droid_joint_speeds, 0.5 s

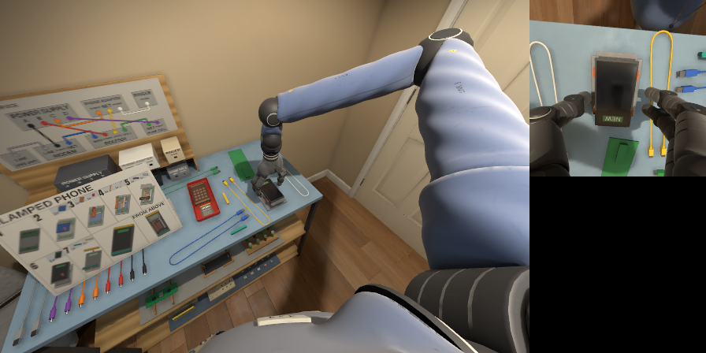R joints 106 39 -117 120 -69 2 62, 649 -181 81, 1 1 -100, -28 96 1, 85, tips 0 -55 176, 15 53 178, -15 53 178. Torso joints 676. Base. Head -15 45. Camera 136 -27 694, 68 -17 -71, -25 -97 0

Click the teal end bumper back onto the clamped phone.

[-0.01, -0.23, 0.09, 0.24, -0.01, -0.05, 0.33, 0.41, 0.000, 0.000, 0.000, 0.000, 0.000, 0.000, 0.000, 0.000, 0.000, 0.000, 0.000, 0.000, 0.000, 0.00, 0.00]
